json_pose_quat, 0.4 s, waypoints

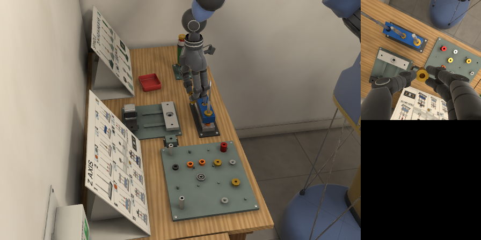R 749 -105 218, 0 1 -100, -36 93 1, 19, tips 0 -21 176, 15 21 178, -15 21 177. Base. Camera 961 933 976, -12 -76 -64, -99 16 0
{"arm": {"position": [0.749, -0.105, 0.218], "rotation": [0.001, -0.181, 0.983, 0.007], "gripper": 0.019, "thumb": [0.000, -0.021, 0.176], "index": [0.015, 0.021, 0.178], "middle": [-0.015, 0.021, 0.177]}, "base": [0.000, 0.000, 0.000]}

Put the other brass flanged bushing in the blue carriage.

{"arm": {"position": [0.694, -0.251, 0.279], "rotation": [-0.002, -0.410, 0.912, 0.005], "gripper": 0.004, "thumb": [0.000, -0.011, 0.173], "index": [0.015, 0.013, 0.176], "middle": [-0.015, 0.013, 0.175]}}
